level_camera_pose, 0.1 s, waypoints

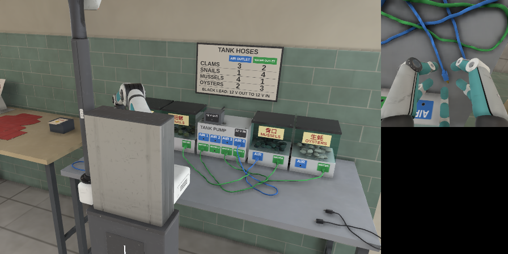R -399 696 1677, 0 100 0, -40 0 92, 52, tips 0 -34 146, 32 -10 146, 20 28 146, -20 27 147, -32 -10 147. Base. Camera 751, 1 34 94, 100 -2 0
R400674669500600500460500592052t500500500i500500500m500500500r500500500l500500500 B500500500

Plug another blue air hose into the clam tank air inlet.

R402679671500600500460500592042t500505500i496501500m498496500r503495500l505502500
